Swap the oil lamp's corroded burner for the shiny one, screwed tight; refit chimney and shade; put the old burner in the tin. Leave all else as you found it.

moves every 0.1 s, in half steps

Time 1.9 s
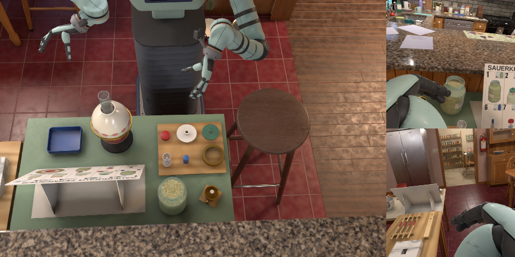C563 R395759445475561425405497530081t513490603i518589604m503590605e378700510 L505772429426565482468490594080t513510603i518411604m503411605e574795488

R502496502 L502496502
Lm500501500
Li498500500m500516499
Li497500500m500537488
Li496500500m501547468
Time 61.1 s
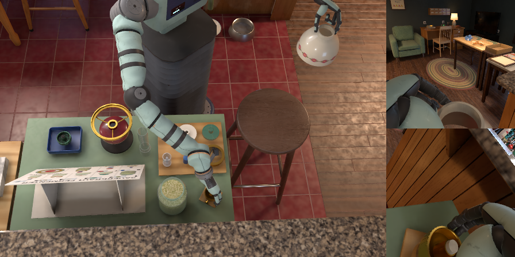C563 R532848357500600500551500414066t512500605i518578606m504578606e463774416 L620743467493570429400500509033t510493604i512431605m505462552e617756559

Rt500504500i500496500m500495500 Lt505471495
Ri500496500
Ri500496500m500495500
Rt500503500i500496500m500495500
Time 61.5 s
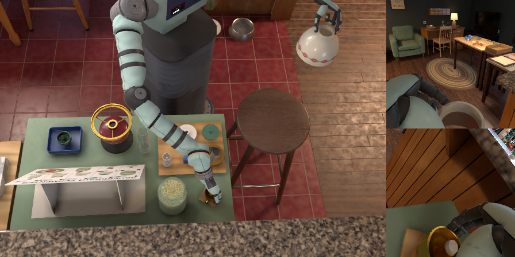C563 R532848357500600500551500414058t512503605i518574605m504574606e463774416 L620743467493570429400500509033t512493605i512431605m505462552e616756559

Rt500503500i500496500m500495500
Rt500503500i500496500m500495500
Rt500504500i500496500m500495500
Rt500499500i500495500m500499500
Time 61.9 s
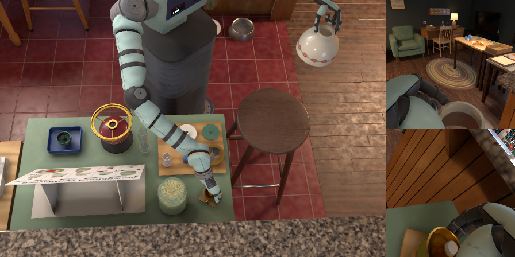C563 R532848357500600500551500414051t513505605i518570606m504569606e463774416 L620743467493570429400500509033t512493605i512431605m505462552e616756559

Rt501512499i500493499m500496499
Rt502526497i499485498m500492498
Rt503537492i499479496m500488497
hold
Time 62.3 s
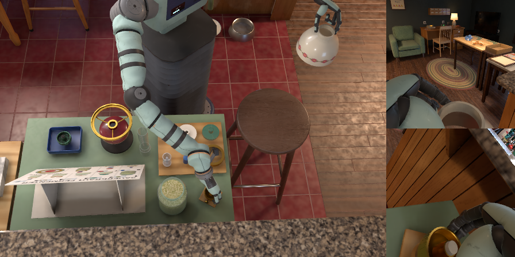C563 R532848357500600500551500414048t513508605i518568605m503568605e463774416 L620743467493570429400500509033t512493605i512431605m505462552e617756559

Rt502536490i499476494m501486496
hold
hold
hold
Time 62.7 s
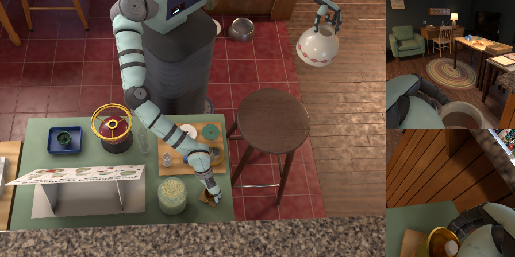C563 R532848357500600500551500414047t513508605i518568605m503567605e463774416 L620743467493570429400500509033t512493605i512431605m505462552e617756559

R498484504
R498468504
R498448502
R497432506
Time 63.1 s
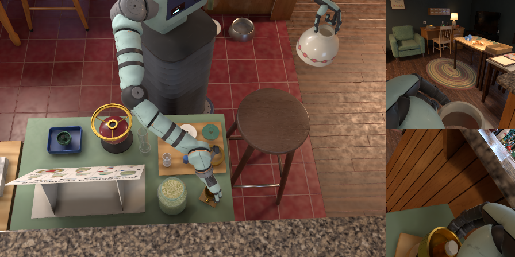C563 R532842357500600500551500414047t512508604i518568605m503567605e460770415 L620743467493570429400500509033t512493605i512431605m505462552e617756559

R496416518500494500500e469450486
R494408534500484500500e459444487 Lt502471494
R490414553502474500500e449448492
R488420569502468500500
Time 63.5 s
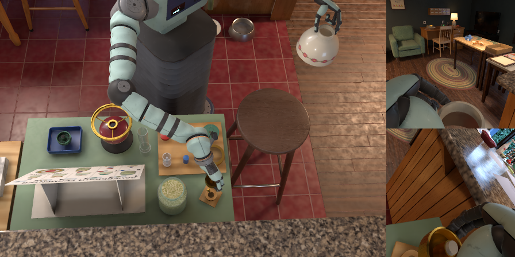C563 R530824364500600499561499421047t512508604i518568605m503567605e450759412 L620743467493570429400500509033t512493605i512431605m505462552e617756559

R489426575502466500500
R489426575502464500500
R489426575502464500500
R489426575502464500500
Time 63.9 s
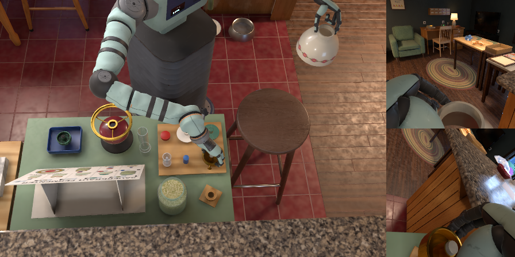C563 R528808380500600499579499439047t512508604i518568605m503567605e438749413 L620743467493570429400500509033t512493604i512431605m505462552e617756559

R489428575504464500500
R489428573504464500500
R488438563502470500500
R492450549502478500500
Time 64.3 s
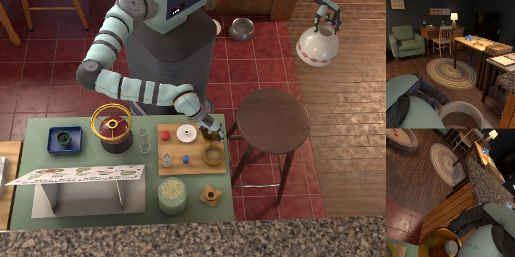C563 R526793395500600499592499461047t512508604i518568605m503567605e431742415 L620743467493570429400500509033t512493604i512431605m505462552e617756559

R495472528502486500500
hold
hold
hold
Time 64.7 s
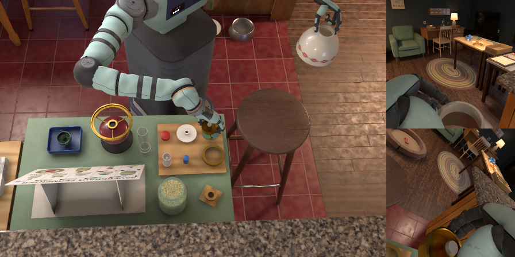C563 R525790398500600500594500467047t512508604i518568605m503567605e430740415 L620743467493570429400500509033t512493604i512431605m505462552e616756559

hold
B499500494
B497501482
R498496504 B495502469
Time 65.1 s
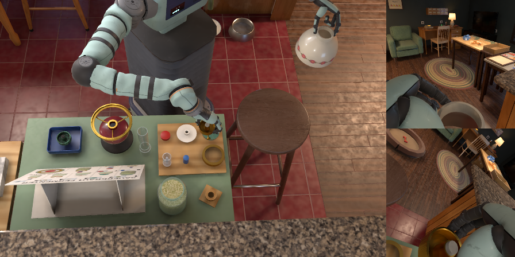C563 R522790397500600500593500464047t512508604i518568605m503567605e426740417 L618743464491570429401500512033t512493604i512431605m505462552e617756557

B493502457
B491502447
B489503438
B488503432
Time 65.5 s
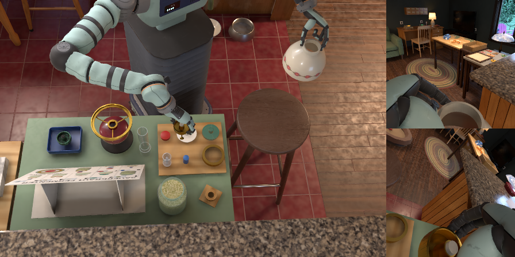C563 R498790397500600500587500450047t512508604i518568605m503567605e407740432 L603743448480570431404500527033t512493604i512431605m505462552e617756540

B488503428
B488504426
B487504427
B488503431
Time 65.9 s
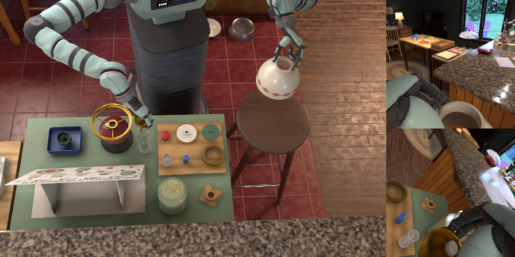C563 R464790404500600500573500432047t512508604i518568605m503567605e383740458 L578743429466570437412500548033t512493604i512431605m505462552e612756516

B489503436
B491503444
B492502454
B494501465
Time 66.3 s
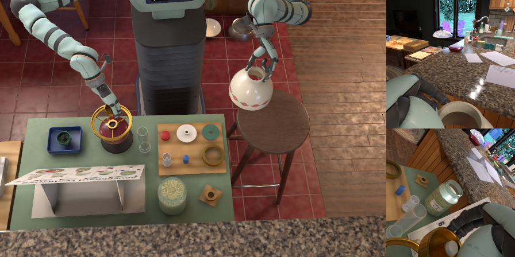C563 R439790414500600500560500420047t512508604i518568605m503567605e369740481 L556743420455570444422500563033t512493604i512431605m505462552e604756498

B496501477
B498501490
hold
hold
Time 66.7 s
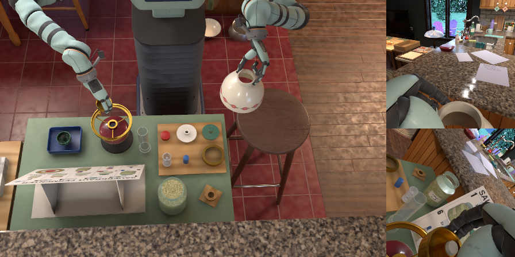C563 R434790417500600500557500418047t512508604i518568605m503567605e367740487 L551743418453570446425500566033t512493604i512431605m505462552e602756494

hold
hold
hold
R477496477500488500500
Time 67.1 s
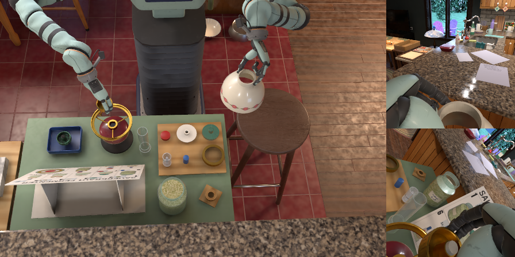C563 R434790417500600500557500418047t512508604i518568605m503567605e367740487 L551743418453570446425500566033t512493604i512431605m505462552e602756494

R454496446500474500500
R444498431500466500500
R446500433500464500500
R481508472498464502500
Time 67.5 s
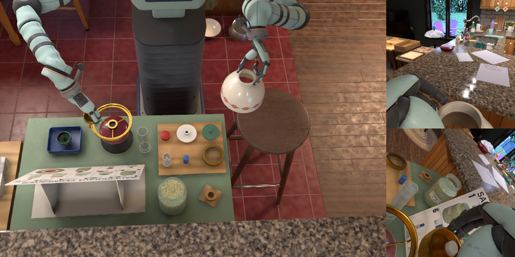C563 R423790403501600501575500433047t512508604i518568605m503567605e370745482 L551743418453570446425500566033t512493604i512431605m505462552e602756494

R522520519498464502500
R546526550498464502500
R553532563498464500500
R544538554500464500500
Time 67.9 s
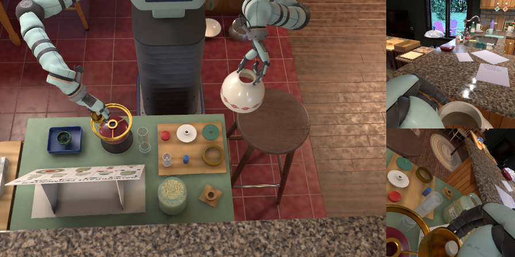C563 R431797411500600499590500457047t512508604i518568605m503567605e371750481 L551743418453570446425500566033t512493604i512431605m505462552e602756494

R532542538502464500500
R517546522500462500500
R507546509500464500500
R503538504502470500500
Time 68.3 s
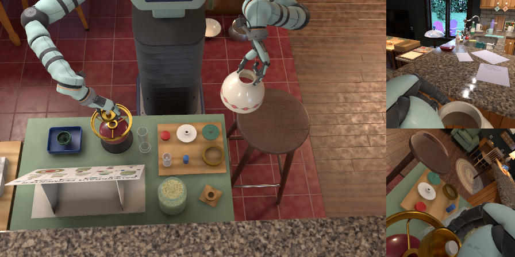C563 R435807416500600500599500484047t512508604i518568605m503567605e373757479 L551743417453570446425500566033t512493604i512431605m505462552e602756494

R502528504500476500500
R500512504500486500500
R500500504
hold
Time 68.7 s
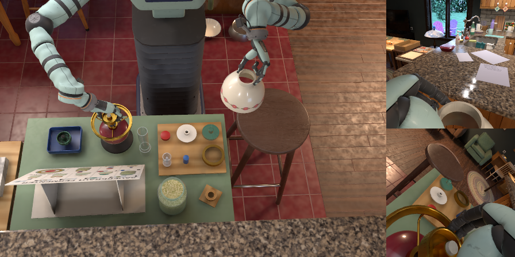C563 R435812416500600500600500495047t512508604i518568605m503567605e376761477 L551743418453570446425500566033t512493604i512431605m505462552e602756494

hold
hold
hold
R498496504t504536491m501487498
